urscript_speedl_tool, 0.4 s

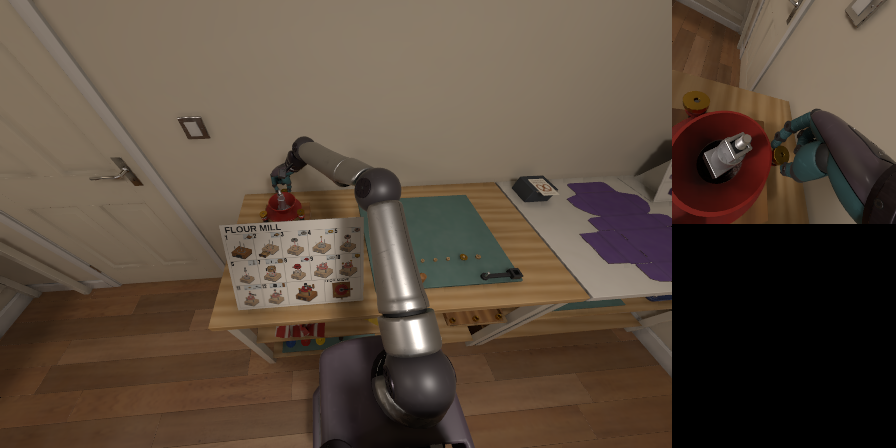R -208 600 687, 1 100 0, -91 0 42, 3, tips 1 33 124, 29 58 125, 7 45 70, -10 42 62, -21 41 56. Base. Camera 759, 0 76 65, 100 0 0

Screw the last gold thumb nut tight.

speedl(in_tool([0.000, 0.000, 0.000, 0.00, 0.00, 0.00]), a=5)
rq_move(254)
set_thumb([0.012, -0.003, -0.002])
set_index([-0.007, 0.005, 0.000])
set_middle([0.000, 0.000, 0.000])
set_ring([0.000, 0.000, 0.000])
set_little([0.000, 0.000, 0.000])
set_base([0.000, 0.000, 0.000])
